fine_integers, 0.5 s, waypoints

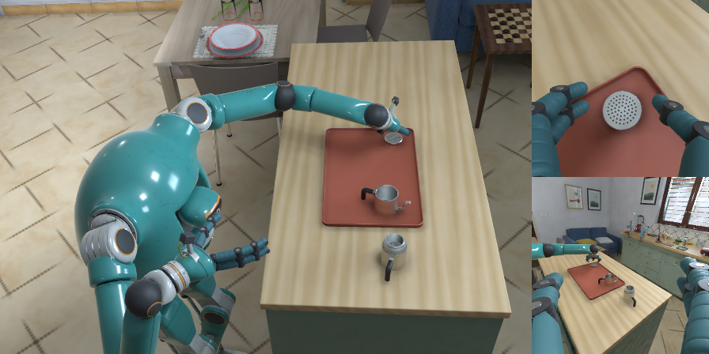R 363 -231 454, 47 88 -7, 88 -46 14, 126, tips 0 -75 146, 12 74 147, -12 74 147. L 565 617 66, 16 67 -72, 94 -34 -10, 71, tips 0 45 146, 12 -44 147, -12 -44 146. Base. Camera 750 -956 1415, -28 65 -70, 95 31 -9
36282,-23075,45357,-15874,-11045,-16065,12610,0,-7489,14558,1152,7363,14674,-1151,7363,14674,56522,61662,6624,-20940,-14072,-7474,7149,0,4486,14562,1151,-4390,14652,-1152,-4358,14649,0,0,0

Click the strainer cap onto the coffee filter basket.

36260,-23081,45399,-15870,-11048,-16069,12610,0,-7487,14560,1151,7360,14675,-1151,7360,14675,56591,61870,2273,-20927,-14083,-7544,7200,0,4537,14563,1151,-4425,14653,-1152,-4359,14649,-13,8,0
